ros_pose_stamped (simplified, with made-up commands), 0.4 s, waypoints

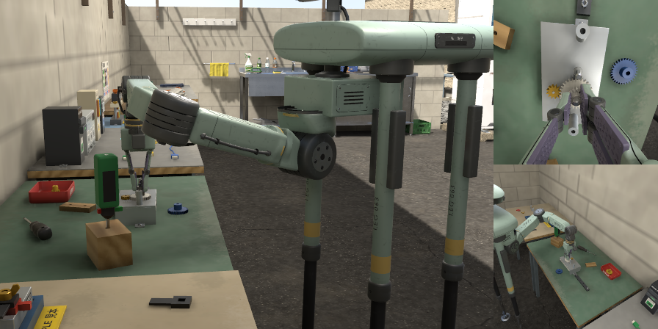R 530 -316 92, 0 0 -100, -97 26 0, 13. Base. Camera 940 1078 444, -45 -87 -21, -89 46 0
pose: {position: {x: 0.5300, y: -0.3158, z: 0.0922}, orientation: {x: -0.610, y: 0.792, z: -0.001, w: 0.001}}
gripper: {position: 0.0134}
base: {forward: 0.0000, left: 0.0000, turn_left: 0.000}

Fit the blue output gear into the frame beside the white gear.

pose: {position: {x: 0.5299, y: -0.3160, z: 0.0922}, orientation: {x: -0.610, y: 0.792, z: -0.001, w: 0.001}}
gripper: {position: 0.0259}
base: {forward: 0.0000, left: 0.0002, turn_left: 0.000}
